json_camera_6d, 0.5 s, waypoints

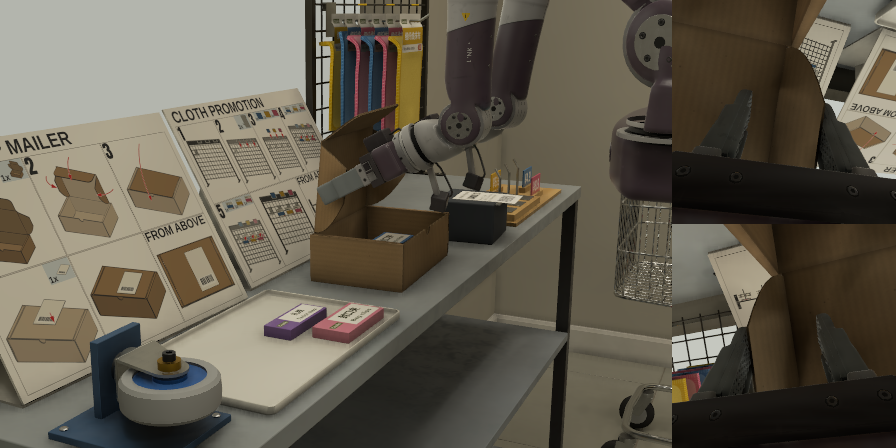R 96 -97 1560, -75 38 54, -51 20 -84, 59. L 1 -53 1373, -80 40 44, -38 22 -90, 59. Base. Camera 415, 0 -97 -23
{"right": {"position": [0.096, -0.097, 1.560], "rotation": [0.428, 0.903, -0.049, -0.509, 0.195, -0.838], "gripper": 0.059}, "left": {"position": [0.001, -0.053, 1.373], "rotation": [0.455, 0.890, 0.023, -0.382, 0.219, -0.898], "gripper": 0.059}, "base": [0.000, 0.000, 0.000]}

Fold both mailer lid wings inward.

{"right": {"position": [0.125, -0.113, 1.580], "rotation": [0.498, 0.856, 0.141, -0.110, 0.223, -0.968], "gripper": 0.060}, "left": {"position": [-0.001, -0.055, 1.333], "rotation": [0.336, 0.930, -0.145, -0.727, 0.159, -0.668], "gripper": 0.060}, "base": [0.000, 0.000, 0.000]}
